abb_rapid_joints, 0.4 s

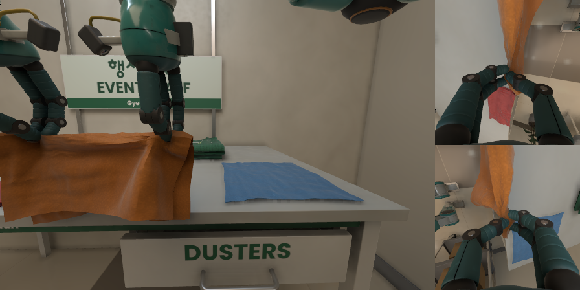R joints 126 30 -70 110 86 -97 107, 407 75 943, 30 1 -96, 96 0 30, 0, tips 0 -4 142, 12 6 144, -12 7 145. L joints 112 102 -66 142 -84 81 -112, 400 268 946, 30 0 -95, -95 0 -30, 0, tips 0 5 143, 12 -6 145, -12 -5 144. Torso joints 376. Base. Head 0 9. Camera 186 0 959, 99 0 -15, 0 -100 0
T_ROB_R: MoveAbsJ [126.4,30.0,-69.9,109.9,86.2,-97.4,106.9], vmax, fine, tool0;
T_ROB_R: g_MoveTo 0.0;
T_ROB_R: Set_thumb [0.0,-3.9,142.1];
T_ROB_R: Set_index [11.5,6.0,144.1];
T_ROB_R: Set_middle [-11.5,6.6,144.8];
T_ROB_L: MoveAbsJ [111.9,102.3,-66.1,141.7,-84.4,81.5,-111.9], vmax, fine, tool0;
T_ROB_L: g_MoveTo 0.0;
T_ROB_L: Set_thumb [0.0,4.9,142.6];
T_ROB_L: Set_index [11.5,-6.1,144.6];
T_ROB_L: Set_middle [-11.5,-5.5,144.4];
Set_torso [376.5];
Set_base [0.0,0.0,0.0];
Set_head [0.0,8.6];

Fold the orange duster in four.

T_ROB_R: MoveAbsJ [123.7,30.3,-70.4,103.6,86.2,-95.7,99.8], vmax, fine, tool0;
T_ROB_R: Set_thumb [0.0,13.6,131.5];
T_ROB_R: Set_index [11.5,-8.3,137.1];
T_ROB_R: Set_middle [-11.5,-8.6,137.5];
T_ROB_L: MoveAbsJ [109.6,97.2,-67.7,134.2,-85.2,82.2,-115.2], vmax, fine, tool0;
T_ROB_L: Set_thumb [0.0,-13.1,131.4];
T_ROB_L: Set_index [11.5,9.6,136.7];
T_ROB_L: Set_middle [-11.5,10.2,136.4];
Set_torso [374.6];
Set_base [0.1,-0.1,0.0];
Set_head [-0.2,8.6];
